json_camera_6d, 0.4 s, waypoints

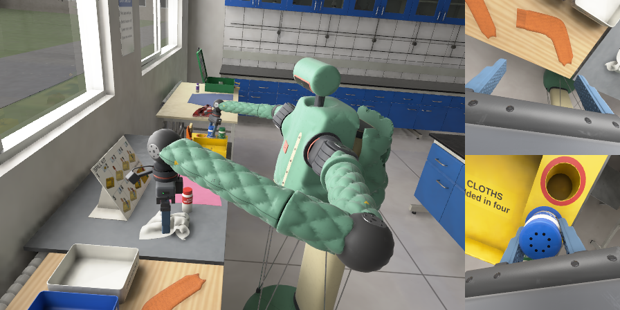R -158 -174 2463, -29 92 25, -55 -38 74, 51. L -184 167 906, -8 91 41, -19 -42 89, 110. Base. Camera 978, 8 -91 -42
{"right": {"position": [-0.158, -0.174, 2.463], "rotation": [-0.782, -0.071, -0.620, -0.554, -0.376, 0.743], "gripper": 0.051}, "left": {"position": [-0.184, 0.167, 0.906], "rotation": [-0.979, 0.007, -0.202, -0.187, -0.419, 0.889], "gripper": 0.110}, "base": [0.000, 0.000, 0.000]}

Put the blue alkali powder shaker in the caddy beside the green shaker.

{"right": {"position": [-0.157, -0.169, 2.466], "rotation": [-0.782, -0.071, -0.619, -0.554, -0.375, 0.743], "gripper": 0.041}, "left": {"position": [-0.184, 0.167, 0.905], "rotation": [-0.979, 0.006, -0.203, -0.186, -0.420, 0.888], "gripper": 0.110}, "base": [0.000, 0.000, 0.000]}
